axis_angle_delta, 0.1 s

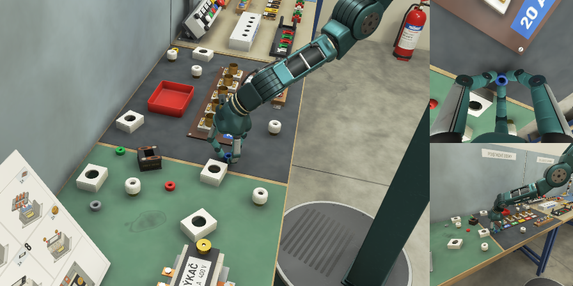R 311 385 16, 0 0 -100, -92 -39 0, 20, tips 0 -18 152, 16 9 152, -16 9 152. Base. Camera -130 1139 749, 42 -66 -62, -80 -59 8

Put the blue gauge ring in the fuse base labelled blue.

position: 0.3 -0.2 1.3; gripper: 0.6; thumb: 0.0 0.8 -0.3; index: -1.0 -0.5 -0.5; middle: 1.0 -0.5 -0.5
